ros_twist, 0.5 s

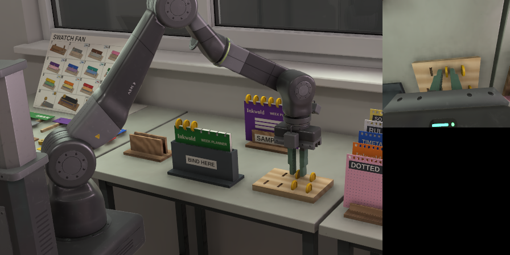R 401 -461 36, 0 0 -100, -19 -98 0, 18. Camera -1072 -891 704, 85 42 -33, 42 -91 -7

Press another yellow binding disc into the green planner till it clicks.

twist: {linear: {x: 0.001, y: 0.001, z: 0.039}, angular: {x: 0.00, y: 0.00, z: 0.00}}
gripper: {position: 0.000}
